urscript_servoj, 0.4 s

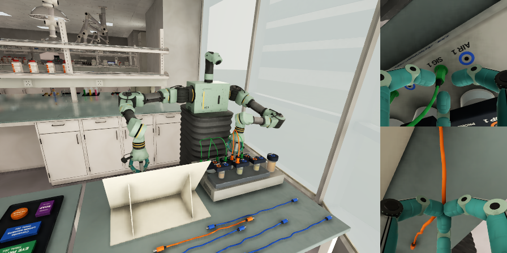R joints 88 81 -107 93 -116 85 -15, 393 -550 104, 0 0 -100, -100 -5 0, 1, tips 0 -8 133, 7 4 133, -7 5 133. L joints 65 28 -84 128 -148 112 148, 346 54 101, 1 -12 -99, 4 99 -12, 24, tips 0 20 133, 17 -10 133, -17 -10 132. Torso joints 418. Base. Camera 1248 -634 658, -87 36 -33, 37 93 4
servoj([1.5387, 1.4141, -1.8641, 1.6190, -2.0233, 1.4755, -0.2687]) # right
rq_move(253) # right
set_thumb([0.000, -0.008, 0.133]) # right
set_index([0.007, 0.004, 0.133]) # right
set_middle([-0.007, 0.005, 0.133]) # right
servoj([1.1415, 0.4930, -1.4630, 2.2340, -2.5908, 1.9465, 2.5909]) # left
rq_move(212) # left
set_thumb([0.000, 0.020, 0.133]) # left
set_index([0.017, -0.010, 0.133]) # left
set_middle([-0.017, -0.010, 0.132]) # left
set_torso([0.418])
set_base([0.000, 0.000, 0.0000])

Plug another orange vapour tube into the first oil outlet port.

servoj([1.6953, 1.4562, -1.7657, 1.6674, -2.1313, 1.8083, -0.0627]) # right
rq_move(234) # right
set_thumb([0.000, 0.009, 0.118]) # right
set_index([-0.015, -0.009, 0.110]) # right
set_middle([0.014, -0.008, 0.110]) # right
servoj([1.2179, 0.5686, -1.3214, 2.3438, -2.5285, 2.1023, 2.7941]) # left
rq_move(213) # left
set_base([0.000, 0.000, 0.0001])
